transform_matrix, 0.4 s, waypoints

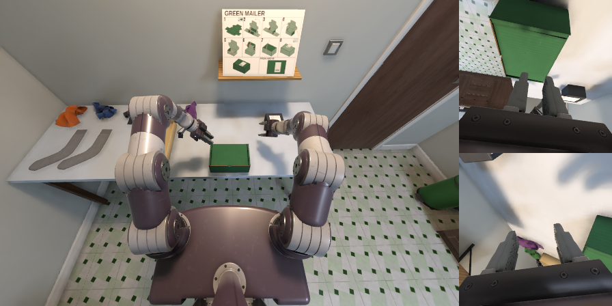R 651 -197 930, 55 45 -70, -81 7 -59, 59. L 528 105 984, 0 -57 -82, 100 0 0, 26. Base. Head 0 57. Camera 15 0 1649, 54 0 -84, 0 -100 0
right matrix: 0.215 -0.806 0.551 0.651 -0.890 0.071 0.450 -0.197 -0.402 -0.587 -0.703 0.930; gripper: 0.059
left matrix: -0.003 1.000 -0.003 0.528 0.818 0.000 -0.575 0.105 -0.575 -0.005 -0.818 0.984; gripper: 0.026
base: 0.000 0.000 0.000
head: 0.001 0.996

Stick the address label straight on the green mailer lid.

right matrix: 0.160 -0.657 0.737 0.660 -0.963 0.061 0.264 -0.256 -0.218 -0.752 -0.622 0.919; gripper: 0.051
left matrix: -0.003 1.000 -0.002 0.528 0.819 0.001 -0.574 0.104 -0.574 -0.003 -0.819 0.984
head: 0.004 0.996
